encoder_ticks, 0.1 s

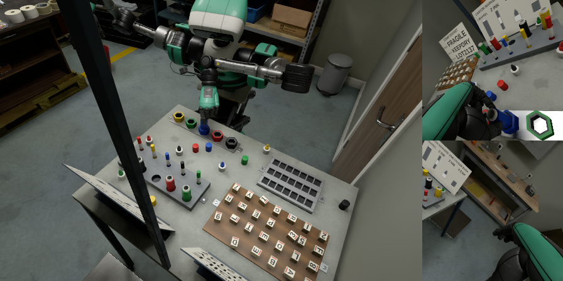R joints 160 78 -93 98 96 -103 21, 443 -399 1167, 0 0 -100, 100 0 0, 96, tips 15 -12 123, 21 106 124, 4 106 125, -13 107 122, -28 104 102. L joints 136 36 -97 134 82 -101 117, 415 75 941, 3 2 -100, -91 -40 -3, 10, tips 16 -30 124, 16 -66 125, 6 -45 63, -10 -43 56, -22 -41 51. Torso joints 138. Base. Camera 1084 399 1639, -61 -26 -75, -43 90 3
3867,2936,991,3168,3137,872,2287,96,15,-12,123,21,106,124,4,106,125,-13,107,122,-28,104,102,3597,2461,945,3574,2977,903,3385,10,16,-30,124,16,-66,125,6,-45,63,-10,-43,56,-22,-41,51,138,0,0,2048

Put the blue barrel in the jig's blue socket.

3868,2936,992,3168,3137,872,2287,96,15,-12,123,21,106,124,4,106,125,-13,107,122,-28,104,102,3601,2462,951,3570,2984,900,3380,11,16,-29,124,16,-68,125,6,-45,63,-11,-42,56,-21,-41,52,138,0,0,2048
